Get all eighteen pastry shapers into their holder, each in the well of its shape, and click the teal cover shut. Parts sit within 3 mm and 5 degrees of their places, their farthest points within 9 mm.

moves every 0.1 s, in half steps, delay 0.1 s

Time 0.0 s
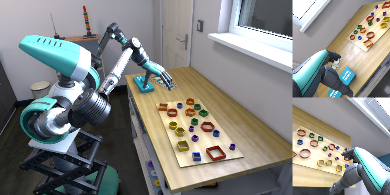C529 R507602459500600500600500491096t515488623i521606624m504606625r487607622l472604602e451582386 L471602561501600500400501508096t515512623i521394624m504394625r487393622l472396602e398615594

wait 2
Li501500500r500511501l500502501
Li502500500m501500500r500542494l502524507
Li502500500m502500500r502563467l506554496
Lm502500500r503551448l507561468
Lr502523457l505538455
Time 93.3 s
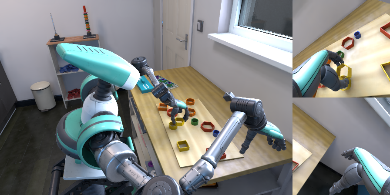C529 R590624377499600500597500525096t515488623i521606624m504606625r487607622l472604602e506606320 L537652464501600499409500459045t515484624i524423625m506424625r490459564l479461558e483604535

L498500614500508500500e399512567
L498500614502508500500
L499498612502508500500
L498500614500510500500
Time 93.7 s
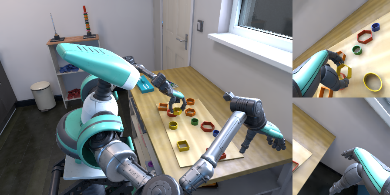C529 R590624378499600500597500525096t515488623i521606624m504606625r487607622l472604602e506606320 L537652489501600499406500465045t515484624i524423625m506424625r490459564l479461558e462607550

L498500614500510500500
L498500616500508500500
L500498614500508500500
L500498614500508498500
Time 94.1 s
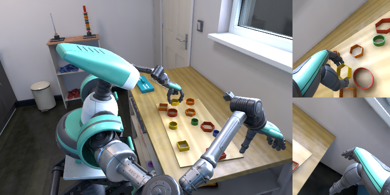C529 R590624378500600500597500525096t515488623i521606624m504606625r487607622l472604602e506606320 L536652513500600499404500471045t515484624i524423625m506424625r490459564l479461558e443612556

L500498614502508498500
L500498616502510500500
L500498614500510500500
L498500614500508500500
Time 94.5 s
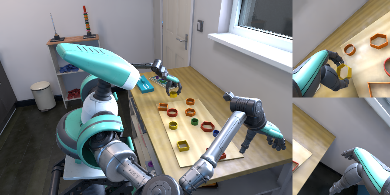C529 R590624378500600500597500525096t515488623i521606624m504606625r487607622l472604602e506606320 L536652538500600500403500478045t515484624i524423625m506424625r490459564l479461558e431614557

L498500616502508498500
L500498616502510498500
L500498616502510500500
L500500614502508500500e518492503
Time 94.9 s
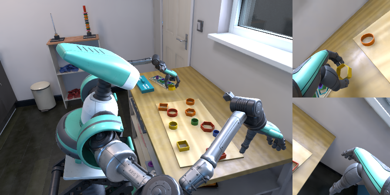C529 R590624378500600500597500525096t515488623i521606624m504606625r487607622l472604602e506606320 L535652562500600500401500484045t515484624i524423625m506424625r490459564l479461558e428614557

L499500610502508500500
L499498604502508498500
L498506588500508500500
L499510572502506500500
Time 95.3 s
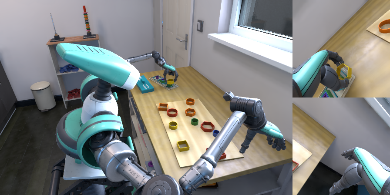C529 R590624378500600500597500525096t515488623i521606624m504606625r487607622l472604602e506606320 L535652586500600500400500490045t515484624i524423625m506424625r490459564l479461558e433613557

L501516548
L500516530502502498500
L499508514
hold
